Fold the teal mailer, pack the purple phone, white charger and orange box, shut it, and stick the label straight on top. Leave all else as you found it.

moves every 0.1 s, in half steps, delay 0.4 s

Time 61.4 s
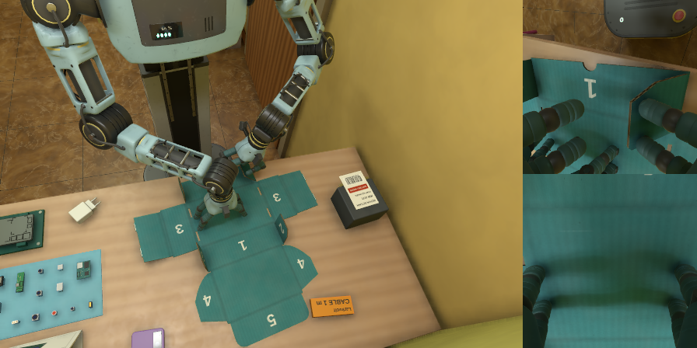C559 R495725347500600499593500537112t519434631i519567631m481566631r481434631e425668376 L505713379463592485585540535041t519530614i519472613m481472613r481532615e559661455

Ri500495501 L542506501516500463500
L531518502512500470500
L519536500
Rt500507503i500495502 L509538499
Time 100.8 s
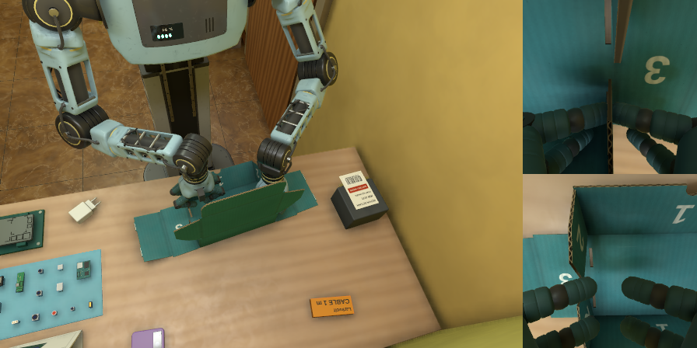C559 R479707349500600500593500537018t519483607i519517607m481517607r481483607e411669378 L531722351508597478593500537000t519506608i519494608m481476629r481524629e558661433

R491526501
R497530501
R499530502
R499530502
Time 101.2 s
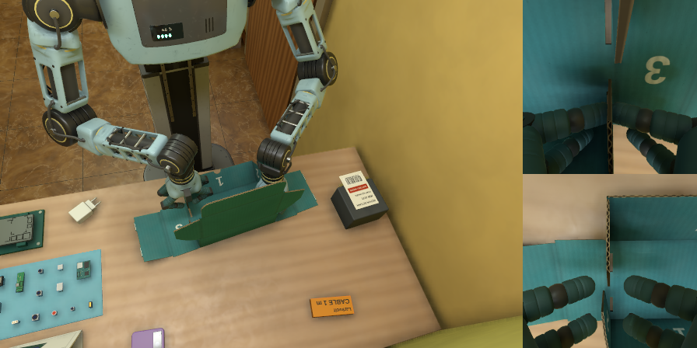C559 R472708349501600499593499537020t519482609i519518609m481518609r481481609e403669379 L531722351508597478593500537000t519506608i519494608m481476629r481524629e558661433

R497530501
R497528501500500500500
hold
R500508500
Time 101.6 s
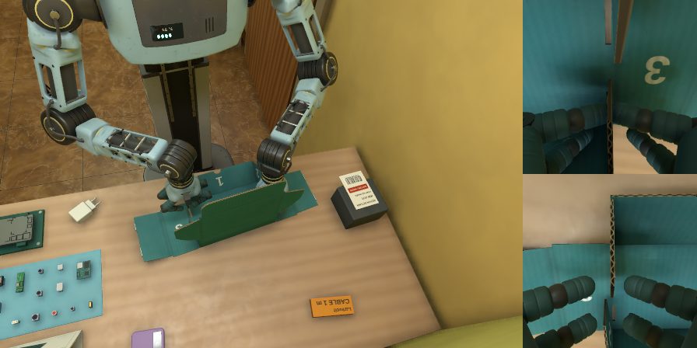C559 R471713349501600500593500537020t519482609i519518609m481519609r481481609e402669379 L531722351509597478593500537000t519506608i519494608m481476629r481524629e558661433

hold
hold
R499500502
hold
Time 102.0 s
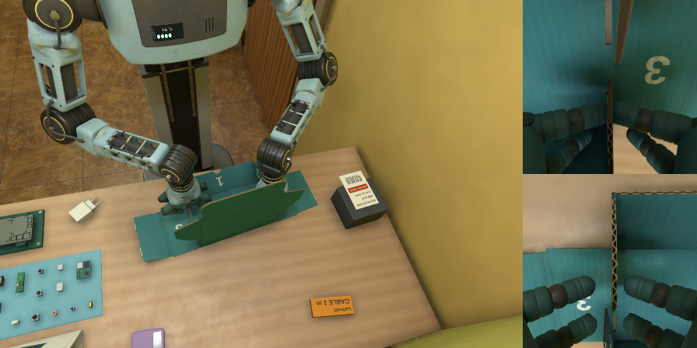C559 R471717349500600500593500537020t519482609i519518609m481519609r481481609e402669380 L531722351509597478593500537000t519506608i519494608m481476629r481524629e558661433

hold
hold
hold
R499500504
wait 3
R500498500t500505500i500495500m500495500r500505500
hold
